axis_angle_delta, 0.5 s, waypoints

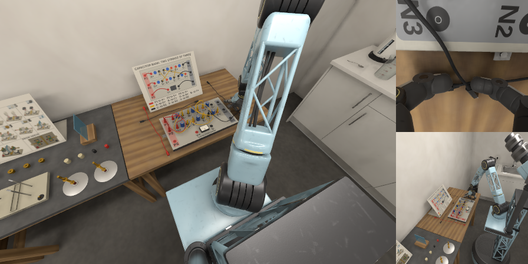R 507 -373 12, 8 -12 -99, 100 2 7, 24, tips 0 -25 160, 30 125 157, 0 22 160, -30 125 157. Base. Camera 4 173 790, 51 -24 -83, -43 -90 0

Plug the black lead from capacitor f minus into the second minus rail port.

position: 0.0 0.0 0.0; gripper: 1.2; thumb: 0.0 0.6 -0.2; index: 0.0 0.0 0.0; middle: 0.0 -0.5 0.0; ring: 0.0 0.1 -0.1
base: 0.0 0.0 0.0
